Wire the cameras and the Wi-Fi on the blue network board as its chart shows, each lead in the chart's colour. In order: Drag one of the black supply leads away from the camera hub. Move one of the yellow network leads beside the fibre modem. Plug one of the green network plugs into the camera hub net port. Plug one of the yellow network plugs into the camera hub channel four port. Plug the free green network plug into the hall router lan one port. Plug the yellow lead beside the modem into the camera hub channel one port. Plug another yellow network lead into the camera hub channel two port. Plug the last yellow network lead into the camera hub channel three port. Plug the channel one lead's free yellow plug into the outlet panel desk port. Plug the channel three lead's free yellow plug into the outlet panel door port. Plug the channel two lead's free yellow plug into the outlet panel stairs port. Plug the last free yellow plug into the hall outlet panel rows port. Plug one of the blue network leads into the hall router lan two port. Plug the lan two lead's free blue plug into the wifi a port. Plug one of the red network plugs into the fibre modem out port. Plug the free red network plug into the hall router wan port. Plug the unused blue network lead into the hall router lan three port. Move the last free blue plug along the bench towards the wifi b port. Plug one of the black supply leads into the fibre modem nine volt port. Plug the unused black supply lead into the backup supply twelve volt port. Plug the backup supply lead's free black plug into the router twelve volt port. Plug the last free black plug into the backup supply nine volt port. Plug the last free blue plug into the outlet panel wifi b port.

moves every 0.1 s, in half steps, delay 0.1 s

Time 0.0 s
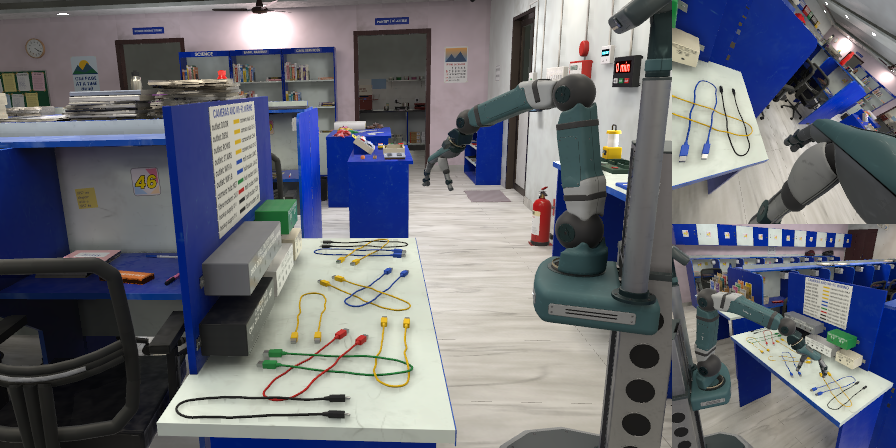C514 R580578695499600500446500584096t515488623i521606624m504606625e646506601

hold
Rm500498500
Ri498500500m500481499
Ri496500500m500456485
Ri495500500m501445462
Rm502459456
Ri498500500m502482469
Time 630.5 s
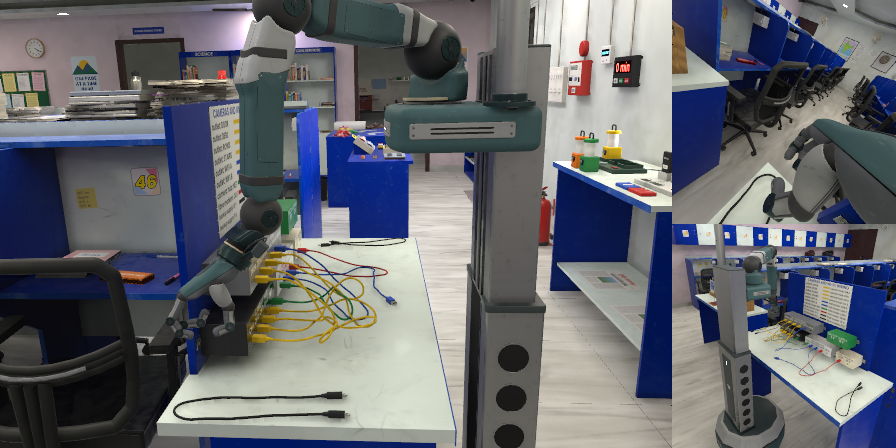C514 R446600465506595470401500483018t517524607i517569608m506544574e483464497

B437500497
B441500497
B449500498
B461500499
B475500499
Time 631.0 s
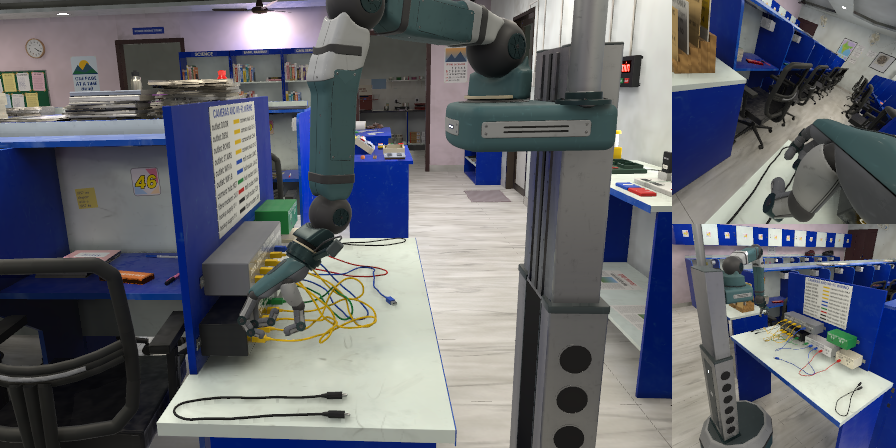C514 R474600463505595470401500484018t517524607i517569608m506544574e511464495

hold
hold
hold
hold
hold
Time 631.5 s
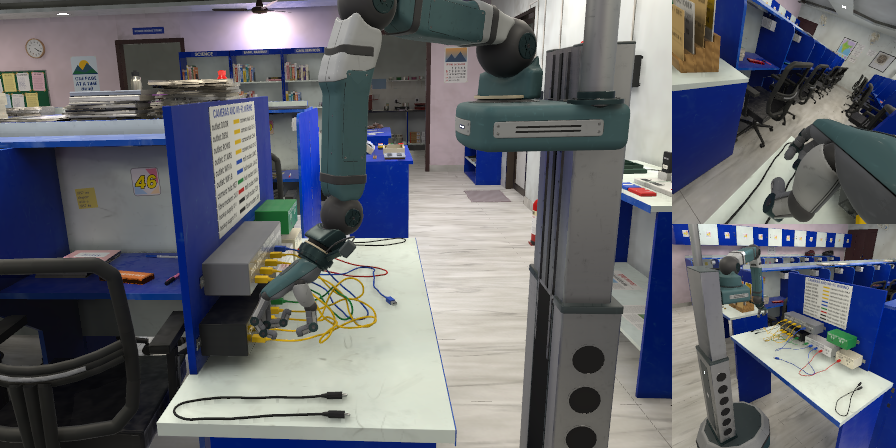C514 R475601463505595470401500484018t517524607i517569608m506544574e513464495

hold
hold
hold
hold
hold
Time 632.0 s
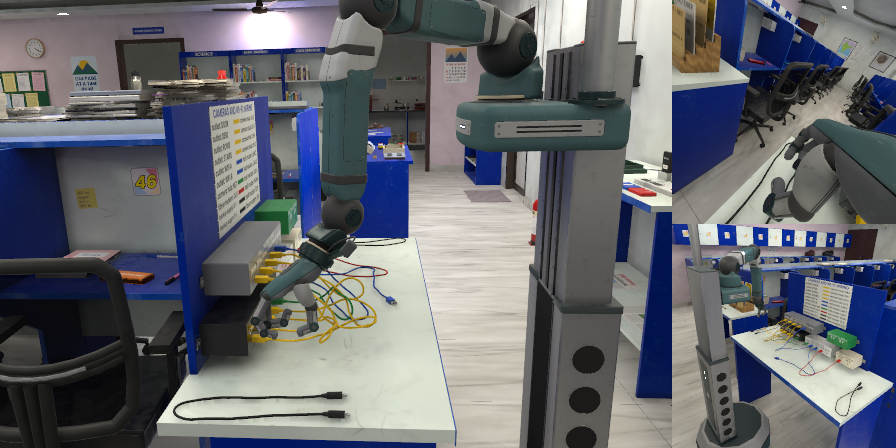C514 R475600463505595470401500484018t517524607i517569608m506544574e513464495

R500504500
R500518500e500518500
R500536500e500536500
R500550502e500550500
R500556500e498556500
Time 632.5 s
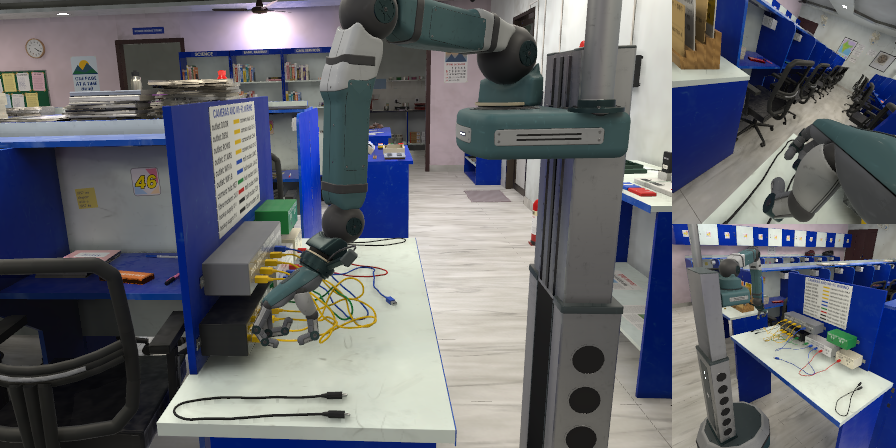C514 R475607463505595470401500484018t517524607i517569608m506544574e513471495

R500552500e500552500
R500548500e500548500
R500544502e500544500
R500538502e500538500
R500522500e502522502
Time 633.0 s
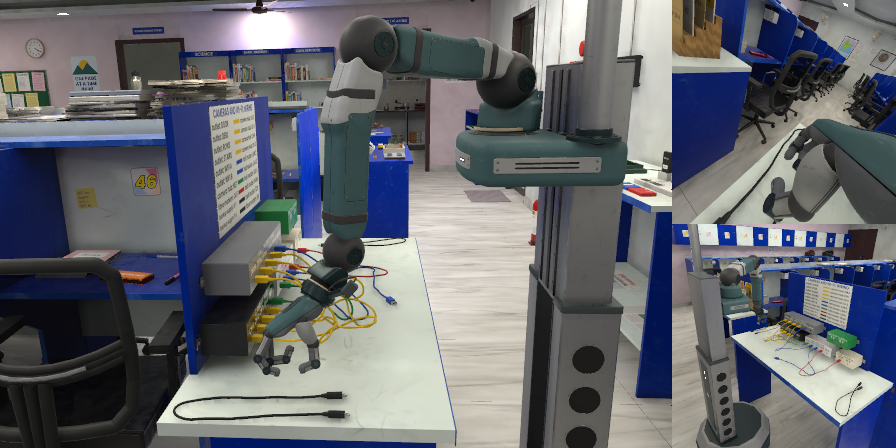C514 R475619463505595470401500484018t517524607i517569608m506544574e513483495

hold
hold
hold
hold
R496498500i500501500
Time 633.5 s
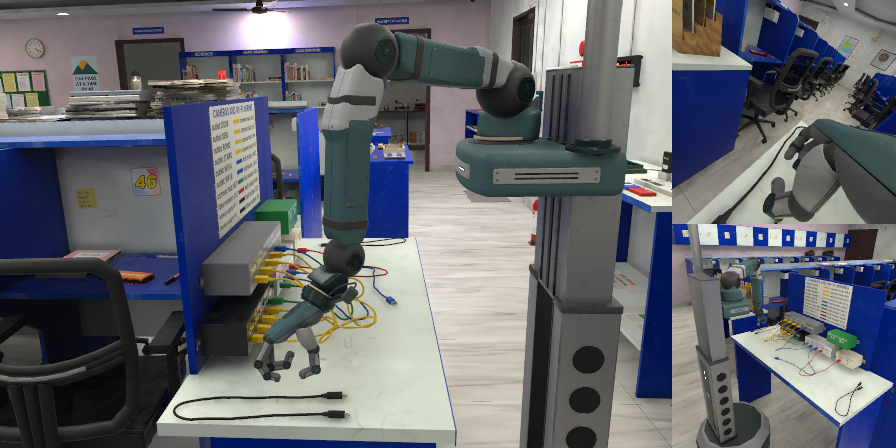C514 R475620463505595470401500484018t517524607i517569608m506544574e513484495

R484490504500502500500
R462482506500506500500
R429476509500510500500
R401478512500512500500
R381492516500514500500
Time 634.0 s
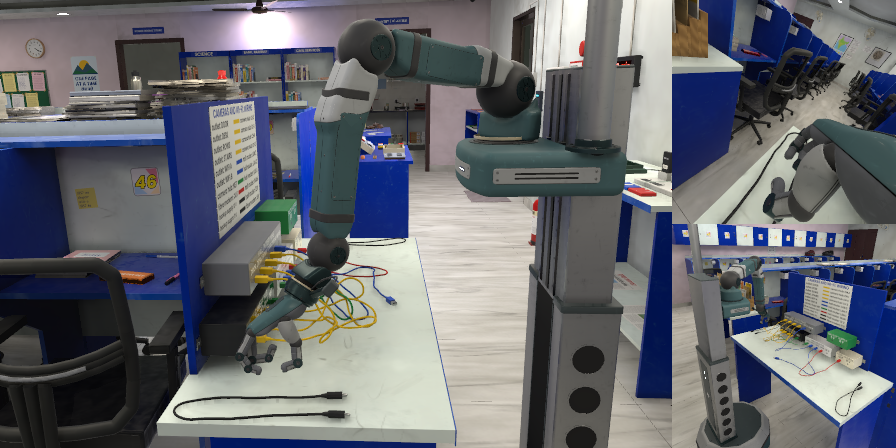C514 R462616465504595470400501490018t517524607i517570608m506544574e511483499

R371510519500514500500
R375528520500512502500
R389540519500510502500
R419540516498508502500
R447532511498506502500
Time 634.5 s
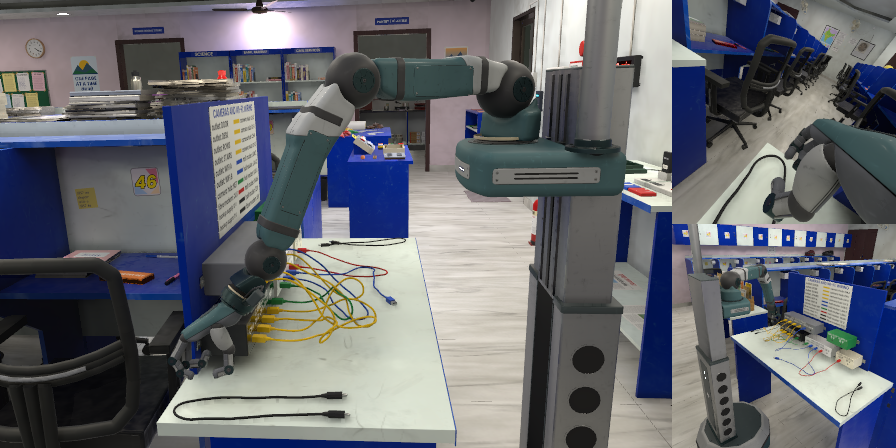C514 R434623468501595469400501500018t517524607i517570608m506544574e506499506

R475518508
R491508507
hold
hold
hold
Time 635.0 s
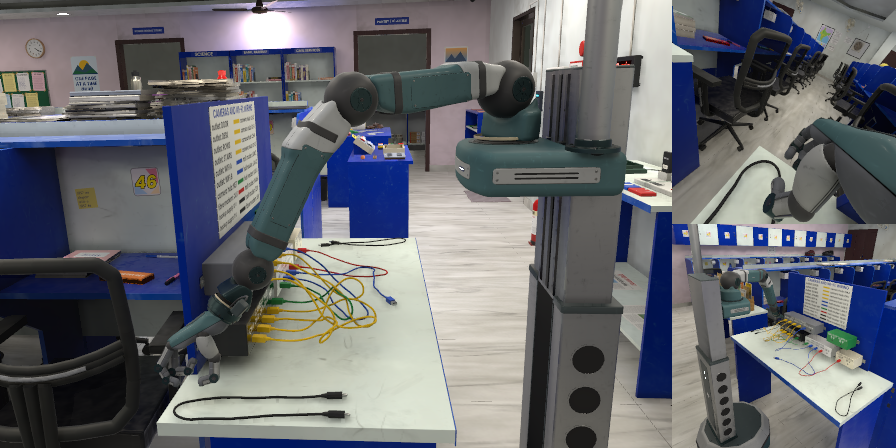C514 R430625469500595469400500501018t517524607i517570608m506544574e505504507

R489510495t501505500i501495500
R477520490
R469532487i501495500
R469538489i500496500
R481534494
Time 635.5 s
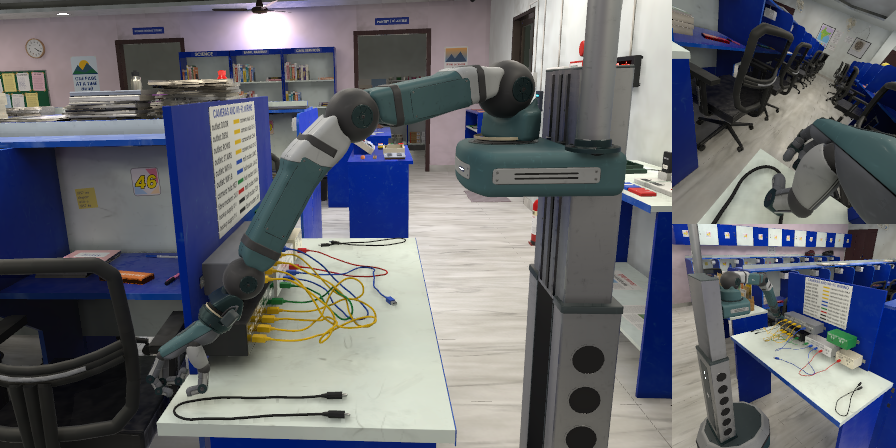C514 R425631467500595469400500501011t518529607i518565608m506544574e506515507

R492524499t500502500
R498512500t500499499
Rt500502498i501496498m500500499
Rt500502500i500499500m501500500
Rt500503499i500497499m500500499
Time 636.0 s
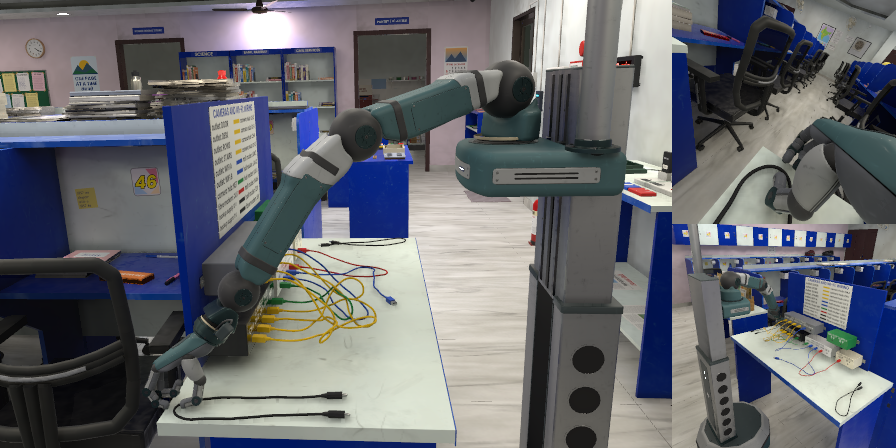C514 R424634466500595469400500501007t518530606i518562607m506544574e507520507

Rt500499500i500500501m500500501
R500502500t500500501i500501500
R500506500t500500501
R500508500
R500508502
R500500500
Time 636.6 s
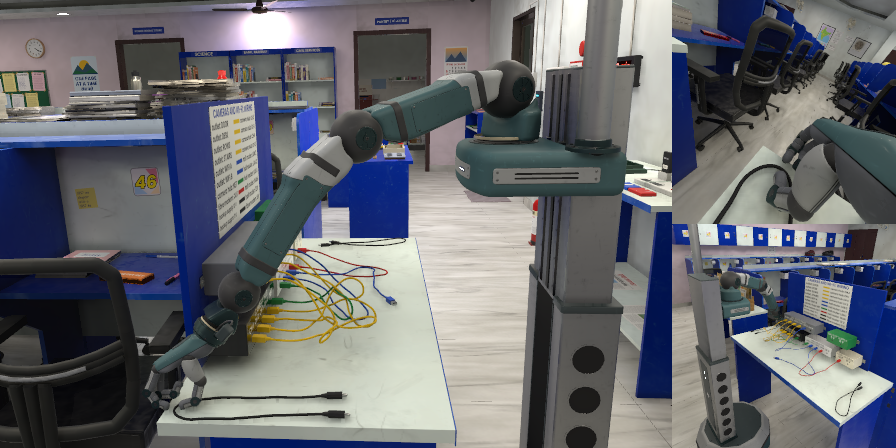C514 R424635466499595469400500501006t518532606i518563607m506544574e507521507

hold
hold
hold
hold
hold
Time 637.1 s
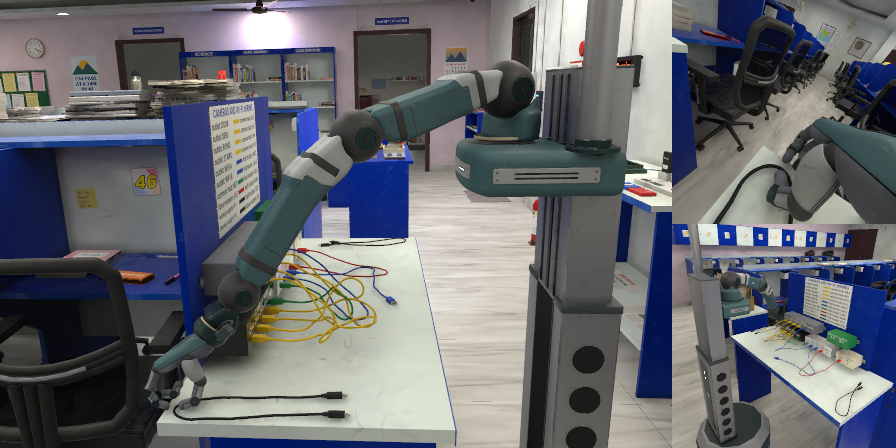C514 R424635466500595469400500501006t518532606i518563607m506544574e507520507

Rt499505500i500496500
Rt500505500
Ri500495500
Ri500495500
Ri501495500
Rt500501500i501495500
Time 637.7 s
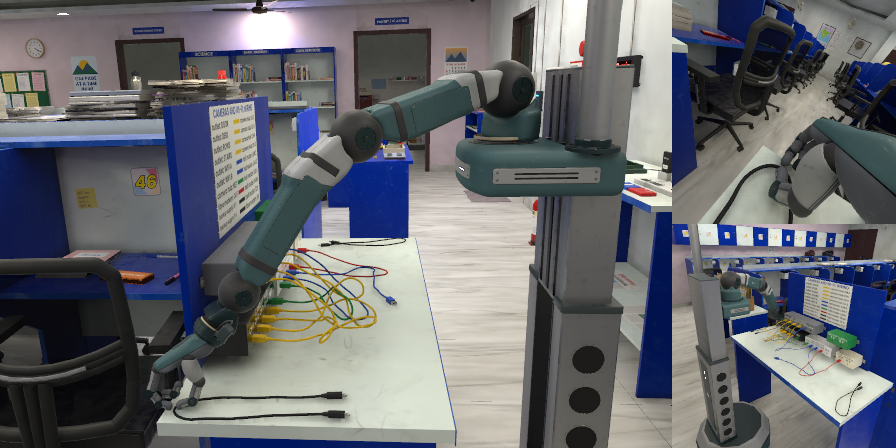C514 R424635466500595469400500501000t518537606i519556608m506544574e507520507

Rt500496500i501495500
Rt500499499i500499499
Rt500503498i500498498m500500497
Rt500504499i500499499
Rm500500497
